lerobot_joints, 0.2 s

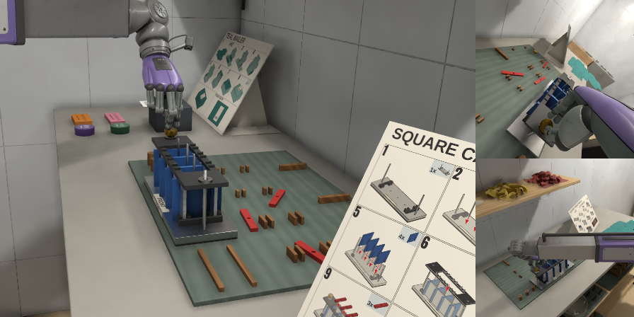R joints -32 87 226 -31 -108 121, 656 268 950, 0 0 -100, -5 -100 0, 13, tips 15 34 122, 23 61 123, 6 61 123, -8 31 78, -19 32 71. Torso joints 690. Base. Camera 300 -744 1229, 43 84 -32, 90 -44 4
{"j1.pos": -32.4, "j2.pos": 86.9, "j3.pos": 226.4, "j4.pos": -31.1, "j5.pos": -107.5, "j6.pos": 121.1, "grip.pos": 13, "thumb_x.pos": 15.5, "thumb_y.pos": 33.7, "thumb_z.pos": 122.3, "index_x.pos": 23.3, "index_y.pos": 61.3, "index_z.pos": 122.6, "middle_x.pos": 6.4, "middle_y.pos": 61.1, "middle_z.pos": 122.6, "ring_x.pos": -8.2, "ring_y.pos": 31.4, "ring_z.pos": 77.8, "little_x.pos": -18.6, "little_y.pos": 31.9, "little_z.pos": 70.7, "t1.pos": 690.4, "forward.pos": 0.0, "left.pos": 0.0, "turn_left.pos": 0.0}

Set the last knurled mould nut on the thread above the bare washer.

{"j1.pos": -32.1, "j2.pos": 87.1, "j3.pos": 226.1, "j4.pos": -31.4, "j5.pos": -107.3, "j6.pos": 120.3, "grip.pos": 19, "thumb_x.pos": 15.0, "thumb_y.pos": 30.2, "thumb_z.pos": 121.3, "index_x.pos": 23.3, "index_y.pos": 64.8, "index_z.pos": 122.6, "middle_x.pos": 6.4, "middle_y.pos": 65.1, "middle_z.pos": 122.6, "ring_x.pos": -8.2, "ring_y.pos": 31.2, "ring_z.pos": 77.5, "little_x.pos": -18.2, "little_y.pos": 32.0, "little_z.pos": 70.9, "t1.pos": 690.4, "forward.pos": 0.0, "left.pos": -0.1, "turn_left.pos": 0.0}
